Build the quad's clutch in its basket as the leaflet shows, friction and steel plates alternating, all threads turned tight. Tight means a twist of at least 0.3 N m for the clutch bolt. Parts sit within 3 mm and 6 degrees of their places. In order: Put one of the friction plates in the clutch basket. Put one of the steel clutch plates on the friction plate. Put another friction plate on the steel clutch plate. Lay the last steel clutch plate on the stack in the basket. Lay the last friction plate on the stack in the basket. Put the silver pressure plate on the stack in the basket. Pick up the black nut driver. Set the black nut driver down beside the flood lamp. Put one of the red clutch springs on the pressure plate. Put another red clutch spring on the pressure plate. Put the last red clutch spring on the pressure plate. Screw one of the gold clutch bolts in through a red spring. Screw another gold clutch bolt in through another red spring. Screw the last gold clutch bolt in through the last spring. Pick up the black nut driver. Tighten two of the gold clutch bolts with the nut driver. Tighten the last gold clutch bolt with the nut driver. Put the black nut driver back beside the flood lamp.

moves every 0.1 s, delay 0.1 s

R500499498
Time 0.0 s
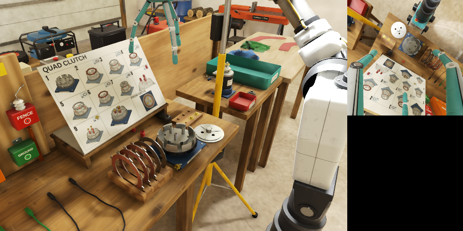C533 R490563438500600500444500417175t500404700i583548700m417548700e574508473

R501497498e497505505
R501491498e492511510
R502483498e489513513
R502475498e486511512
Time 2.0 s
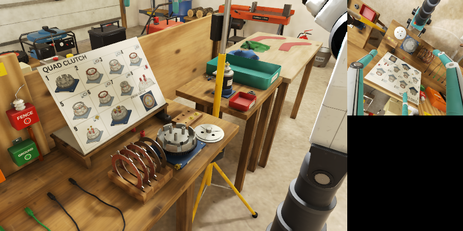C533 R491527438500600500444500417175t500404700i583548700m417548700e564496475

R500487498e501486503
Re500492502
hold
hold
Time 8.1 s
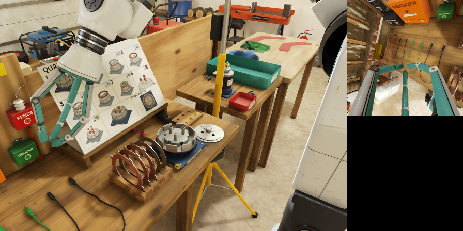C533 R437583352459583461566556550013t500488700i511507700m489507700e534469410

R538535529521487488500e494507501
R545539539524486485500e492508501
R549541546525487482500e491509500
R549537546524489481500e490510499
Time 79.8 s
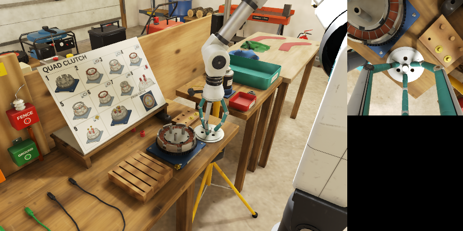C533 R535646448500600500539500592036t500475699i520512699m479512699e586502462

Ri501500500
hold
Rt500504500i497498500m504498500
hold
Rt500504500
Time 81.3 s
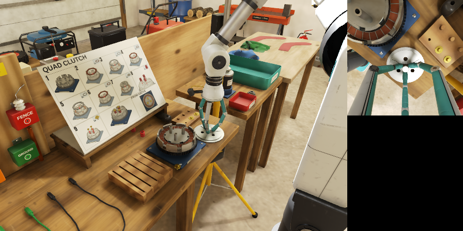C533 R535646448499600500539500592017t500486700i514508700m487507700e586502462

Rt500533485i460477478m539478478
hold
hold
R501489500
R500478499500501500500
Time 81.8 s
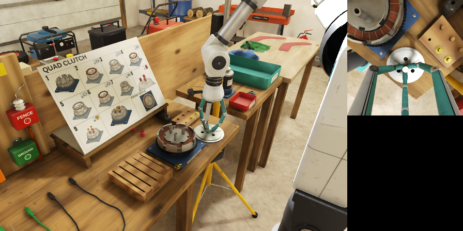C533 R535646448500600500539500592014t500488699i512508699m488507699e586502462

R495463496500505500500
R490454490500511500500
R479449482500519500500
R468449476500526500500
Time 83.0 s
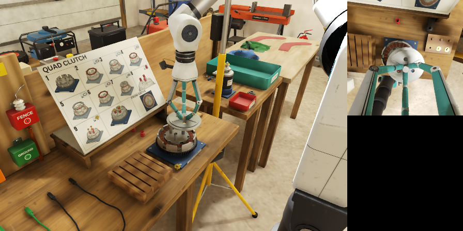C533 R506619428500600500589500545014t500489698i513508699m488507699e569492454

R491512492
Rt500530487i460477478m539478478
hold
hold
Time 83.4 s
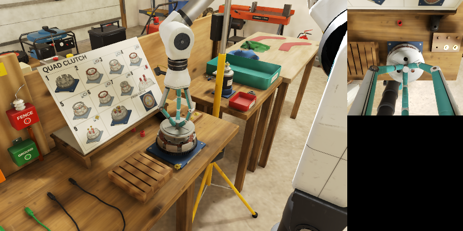C533 R502623425500600500592500540014t500489698i513508699m488507699e565493454

hold
R501499498
R500501498500501499500e499506502
R498502498501502498500e497509503
R498504498e496513504
R498505498e500514506
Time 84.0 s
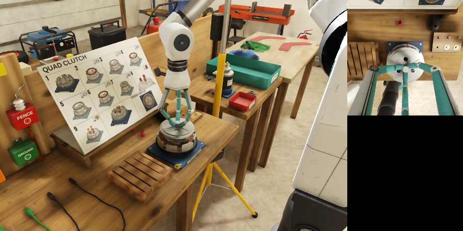C533 R502623425500600500592500539014t500489698i513508699m488507699e565494454

R500506498
R501506498
R501506498
R500506498
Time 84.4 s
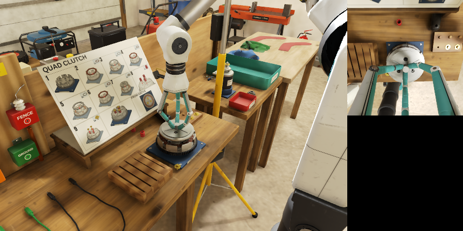C533 R502626425501600501592499538014t500489698i513508699m488507699e564498455

R500506499
R500506499
R500506499m540479477
R500506498
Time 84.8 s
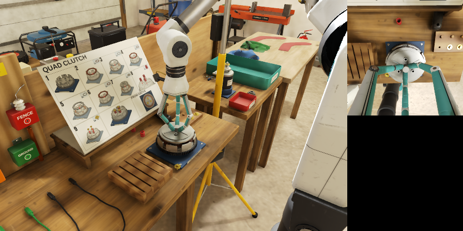C533 R502628425501600501593499538014t500489698i513508699m488507699e562499455

R500506498
R501506498
R501506499
R500505499
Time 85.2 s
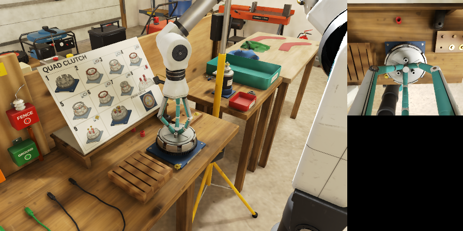C533 R502631425501600501592499538014t500489698i513508699m488508699e561500455

R500503499
R500501498
hold
hold
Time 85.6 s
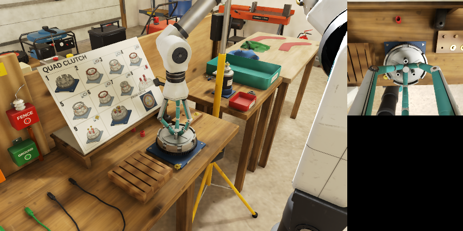C533 R502632425501600501592499538016t500488699i514508699m488508699e560501455

R501500498t500515495i478488491m521489491
Rt500501500i500500501m500500501
Rt500499500i501500500m499500500
Rt500499500i501501500m499501500
Rt500499499i501501499m499501499
Rt500498500i502501500m498501500
Rt500492500i505503500m494503500
Rt500490501i506503501m493503501
Rt500490501i506503501m493503501
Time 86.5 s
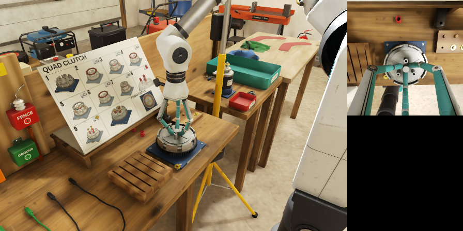C533 R502632425501600501592499538026t500482698i518511699m483510699e561501455

Rt500493501i505502501m495502501
R500494499t500497501i501500501m498501501
R500483499t500504499i493496498m506496498
R502470502t500514496i482490494m517490494
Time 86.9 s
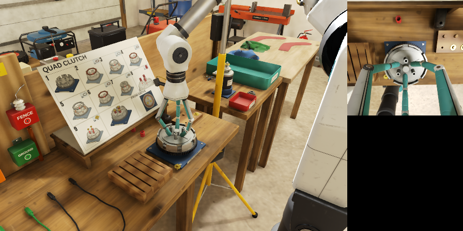C533 R502632425501600501592499538037t500475699i521512700m479512700e561500455

R504460506t500521493i475486490m525485490
R508462513500501500500t500513496i484491494m516491494
R511473521501503502500t500496501i503502501m498502501
R514486526502507506500t500484505i515510505m485510505e543500511
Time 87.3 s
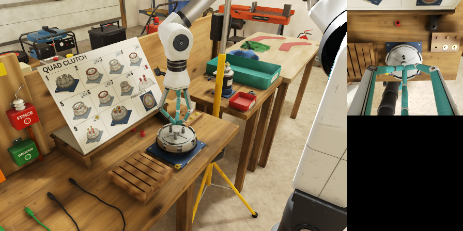C533 R503622427501600501593499538000t500492694i504501694m496501693e567495455

R515497527503512512500t500482505i519512506m481512506
R516504525503517519500
R516507522503522525500
R517509519503525530500e569516510
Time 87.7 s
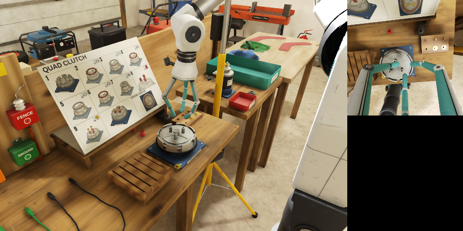C533 R507620437487599504596511525041t500473700i523513700m477513700e586496459

R517509516501526532500e577530510
R517509512499525534500e590551509
R517509510496525535500
R517508508495523534500
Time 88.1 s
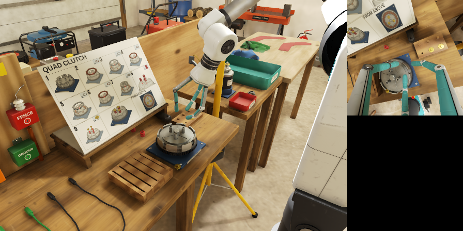C533 R510622443461591512592539502042t500473700i524513700m476513700e604503462

R517507505494520531500
R517506502494517528500
R516507499493515527500e590592448
R516509498492514526500e585592435
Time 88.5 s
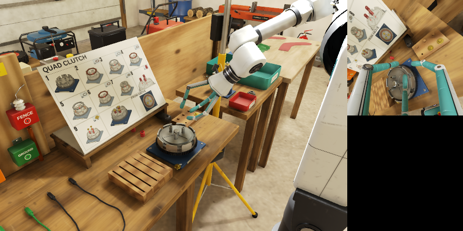C533 R514624446435574518571568479042t500473700i524513700m476513700e635528458

R516511496492513527500
R518514495490512530500e569584409
R522519495488512533500e558575401
R524521495487511533500e543558410
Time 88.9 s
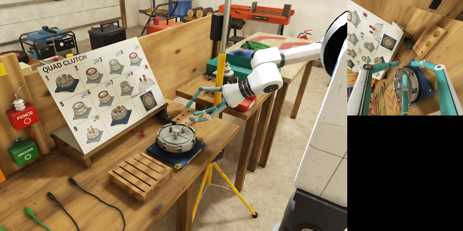C533 R518626445417551522540583461042t500473700i524513700m476513700e665563429

R524521495487510531500e526539433
R520517496490508525500
R515514498492506519500
R509508499495503512500
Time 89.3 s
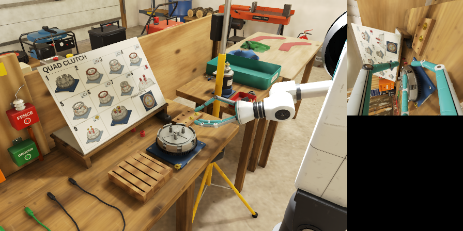C533 R525631445407526526509584447042t500473700i524514700m476513700e672574410

R505504499
R501501499499500503500
hold
hold
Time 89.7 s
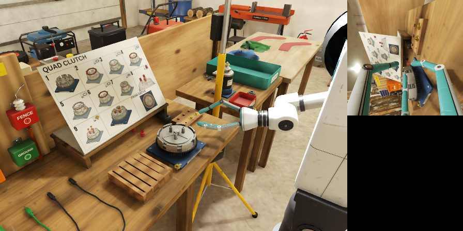C533 R527632445406520527501583444042t500473700i524514700m476513700e672575409

hold
R494493503502500497500e498496508
R488488509505500493500e496497511
R480483517509500486500
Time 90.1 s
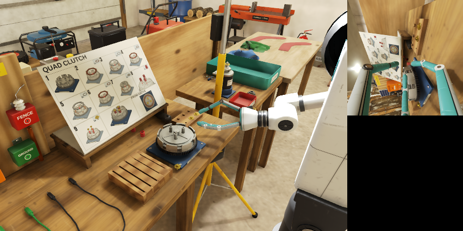C533 R526631445406521528503584446042t500473700i524514700m476513700e672575410

R474483524513499480500
R469485529517498473500
R466489533520496469500
R464495534520495466500
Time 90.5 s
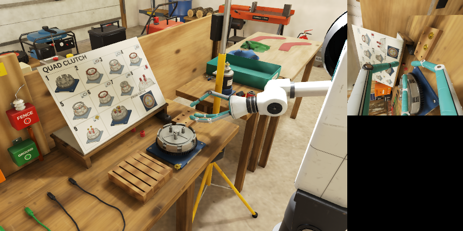C533 R517628454413539531525588460042t500473700i524514700m476513700e665580416

R465501534520494466500
R466508530517494468500e443512551
R469512524514495472500
R473515515510496479500
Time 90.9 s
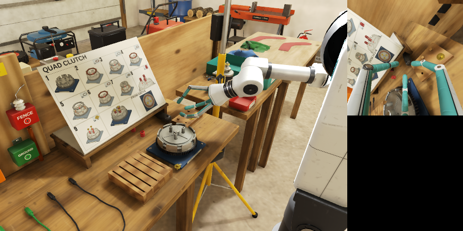C533 R507632465428560535557580480042t500473700i524514700m476513700e648584432

R478514507507497485500
R486511502
R493505500502499496500
R497501499
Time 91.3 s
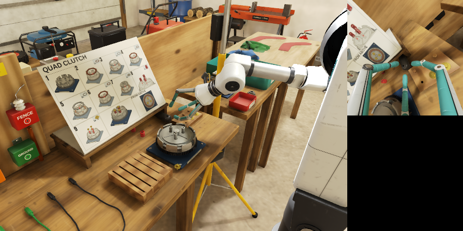C533 R502636467435566537567573486042t500473700i524514700m476513700e639588435

hold
hold
hold
R495505498500500501500t500498500i501501500m499501500
R490511497501501502500
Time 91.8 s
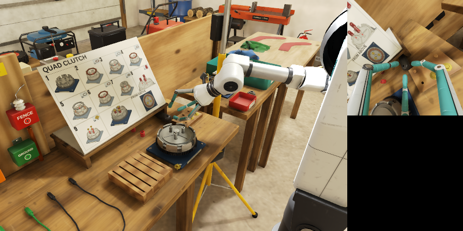C533 R501636467435567537567573487042t500473700i524514700m476513700e637589436

R485516496502501503500t500499500
R484517497502502503500
R485515498502502502500
R488512501501503501500
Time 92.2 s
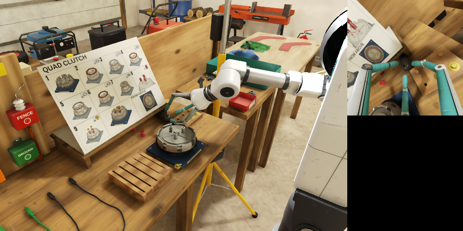C533 R497641466434565539565575487045t500471700i525514700m475514700e635594433

R489510503501504500500
R491508504500504500500
R492508505500504500500
R492506504500504500500
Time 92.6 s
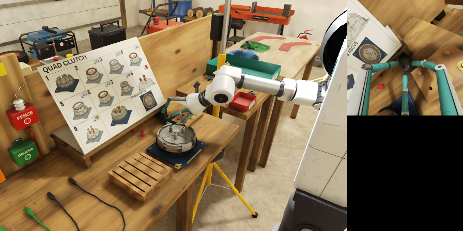C533 R494645468436564542564575485045t500471700i525514700m475514700e629600429

R494504503
hold
Rm499502500
hold
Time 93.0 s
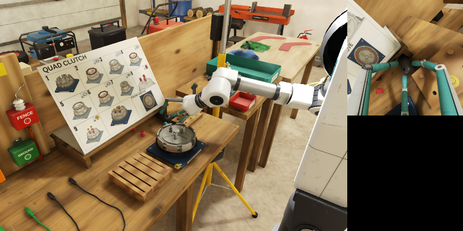C533 R492646469437564544564575483043t500471700i525514700m476512699e627602428

Rt500503500i497498500m502501501
Rt500508500i492495500m507498501
Rt500504499i495497498m504500499
Rt500510497i486492495m513494496
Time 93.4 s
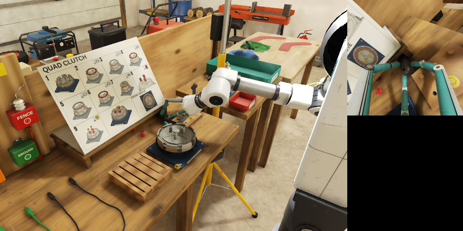C533 R492647469437564544564575483032t500477699i520511700m481510700e627602428

Rt500506498i490495497m509496497
Rt500507499i490494498m510495498
Rt500507499i489494497m511495497
Rt500508498i488492496m513494496
Rt500508497i486492495m514494495
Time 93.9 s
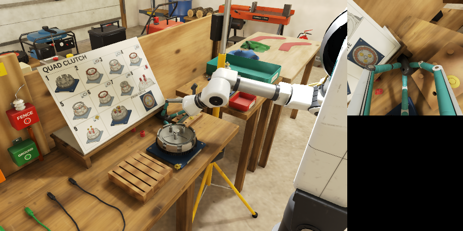C533 R492647469437564544564575483026t500481698i517510699m483509699e627603428

Rt500509497i485491494m515493494
Rt500510497i483490494m517493494
Ri482489493m517492494
Rt500510497m517493494
R500497498499500499500
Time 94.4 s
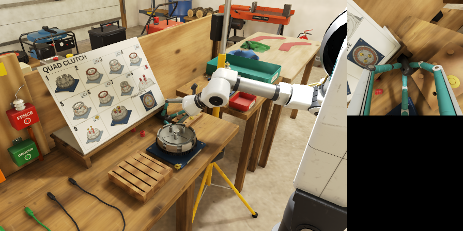C533 R492647469437564544564575483025t500482698i517510699m484508698e627603428

R501493497498499498500
R501490496498498497500
R501489494497497497500
R502490493497497497500
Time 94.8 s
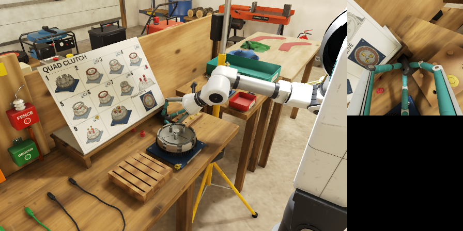C533 R492645469438566542566573482025t500482698i517510699m484509698e627601430

R503492490498496497500
R506493490498494498500
R509494490499493498500
R512494490498493498500i481490493m518494494
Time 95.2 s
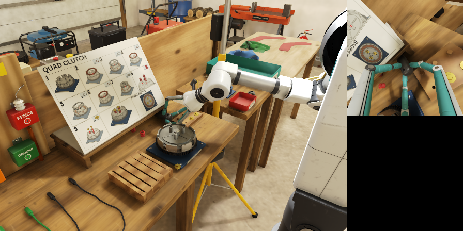C533 R493643466438569537569571484025t500482698i517510699m484509698e628598433

R514494491498493498500
R517493491498494498500
R520492491498495497500
R524490488498496496500
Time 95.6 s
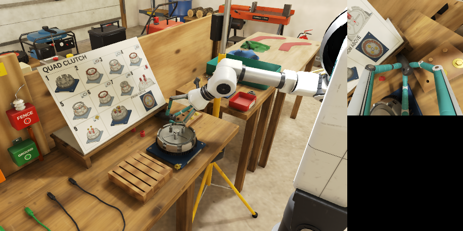C533 R498642463437571531571569487025t500482698i517510699m484509698e634592436

R527488484497497495500
R530488479497497495500e525467510
R532490476498497496500
R533494473499496498500
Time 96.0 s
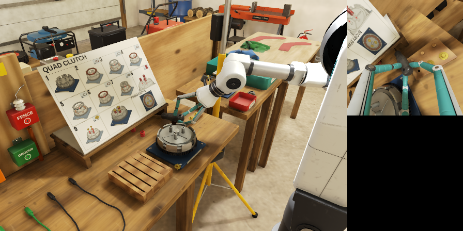C533 R506639459439574528575565488025t500482698i517510699m484509698e639586438

R534499472500497500500
R534501471500497501500t500509498i480491493
R534499471500497500500
R532497473500497499500
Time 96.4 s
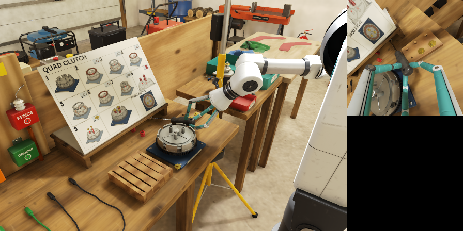C533 R517639450439575526575565490025t500482698i517510699m484509698e649576438

R530497475
R526501480500498500500e526479487
R522507485502499503500e527488480
R518511490503499505500e527497473
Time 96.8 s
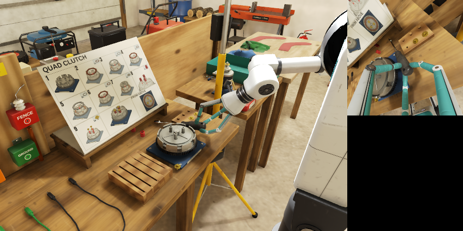C533 R527639443438574524575565492025t500482698i517510699m484509698e660567433

R515514494504500507500i479491492e526505466
R513514496504500507500e524509464
R512514498503500507500e521510464
R510513498503500506500
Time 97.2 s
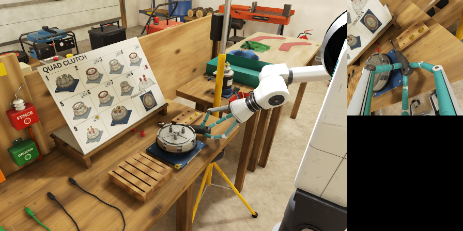C533 R531643442433569526571571495025t500482698i517510699m484510698e665569425

R509512498503500505500
R506509498503501504500e510507477
Re507505484
hold
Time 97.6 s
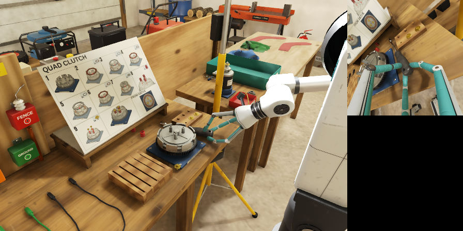C533 R534646442429564529566575497025t500482698i517510699m484510698e670573414

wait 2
R500499499
Rt500506498i484493494m514495495
Rt500502500i494498499m505498499
Rt500499500i501500500m499500500
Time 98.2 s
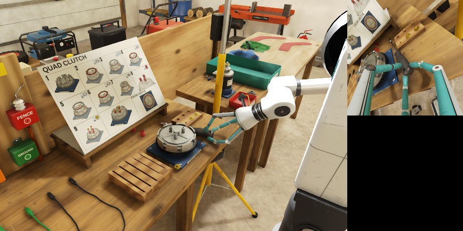C533 R534647442429564529566575497025t500482698i517510699m484510698e671574413

Rt500499500i501501500m499500500
Rt500498500i501501500m499501500
Rt500498500i501501500m499501500
Rt500494500i504503500m495503500
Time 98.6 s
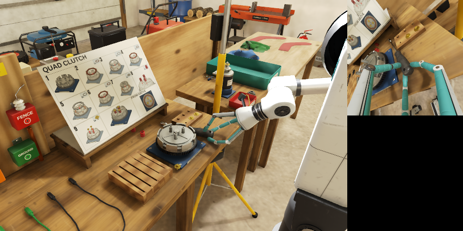C533 R534647442429564529566575497030t500480698i519511699m482511699e671574413

Rt500492501i506504500m493504500
Rt500493501i505503500
Rt500496501i503501500m494504501
R499500499t500498500m494504501
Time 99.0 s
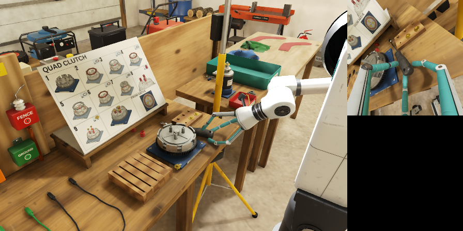C533 R534646442429564529566575497044t500471699i526515699m477513698e671574413

R498500500496503499500i501500500m494504502e499507496
R496500501492507498500t500499500m494505502e496517490
R494500501488511497500m493505502e492524489
R493500502487512496500m493506502e488525494
R493500502487512496500e487521499
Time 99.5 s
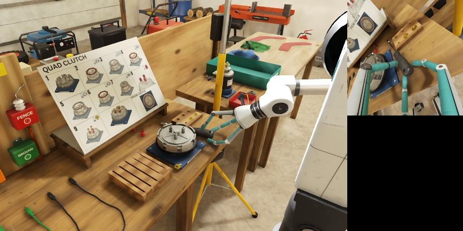C533 R534647442431567529567574488046t500470699i526515699m475513699e670578411

R494500502489510497500
R495500501492507498500m495506501
Rm496505501
hold
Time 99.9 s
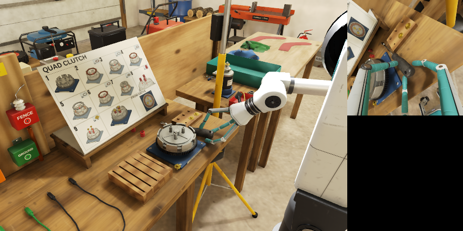C533 R532647443437573527567568471049t500470699i526515699m473515699e665585410

hold
hold
Rt500502500i498499500m500501501
Rt500508500i493496500m507497500
Rt500511500i490495500m510495500
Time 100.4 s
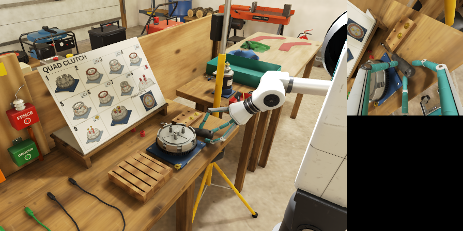C533 R532647443438573527567568470046t500471699i525514699m473515699e665585410

Rt500511500i490495500m511495500
Rt500505498i494496498m505497498
Rt500506497i491494496m505497497
Rt500507497i490493496m506496497
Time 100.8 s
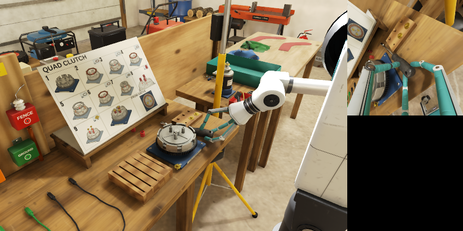C533 R532647443438573527567568470034t500476699i520512700m481511699e665585410

Rt500509498m507496498
Rt500510498i489492496m509496497
Ri487491496m510495497
Rt500511497i486490495m511494496
Rt500512497i484489494m513493496
Rt500514496i483488493m514493495
R499496499500500499500i482488493m515492495
R499490499499500498500t500515495i481487492m516491494
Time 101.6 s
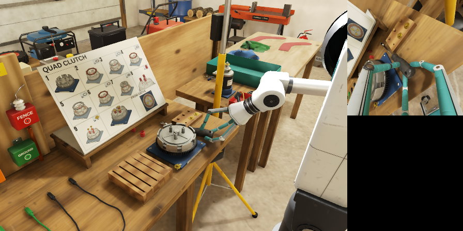C533 R532647443438573527567568470032t500477699i520511699m482511698e665585410

R498483500498500496500t500516495i479486492m518490494
R498477500497500494500t500516495i478485491m519489493
R496473501496500492500i477484490m520489492
R495469501496500490500
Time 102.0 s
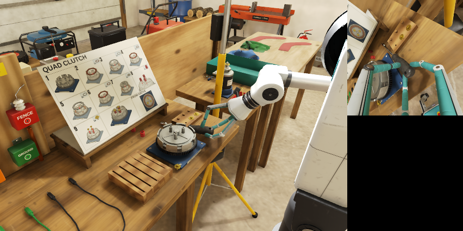C533 R532643443441576525569565468030t500479697i519511699m482510698e664584413

R493466501495500489500e476486545
R492465501495500488500t500512497i481488493m516492495e471483550
R490464501494500488500t500510498i485491495m512494496
R488463501494501487500t500513497i482490494m515492495
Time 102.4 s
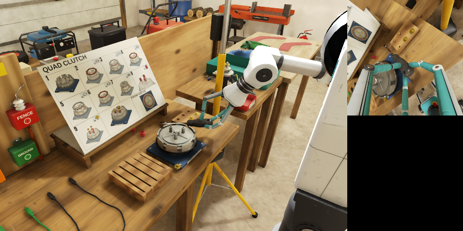C533 R530632443451585521577553465025t500481697i517508698m484509698e654579431

R486463501494501487500t500514497i480489493m517491494
R486464500494502487500t500515496i478487492m519489493
R485466500495502489500t500516496i476486491m521488492
R485467499495502490500t500517495i475485490m523487491
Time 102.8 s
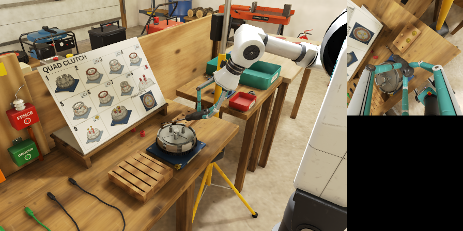C533 R527621443464592516583539460024t500482698i516508698m484510698e638576445

R485469498496502491500t500518494i473485489m525486490
R487472497496502493500t500519494i472485488m527485489
R490478497498502495500t500520493i470485487m528484488e472496513
R494486497499501497500t500521493i469484486m529483487e487493509
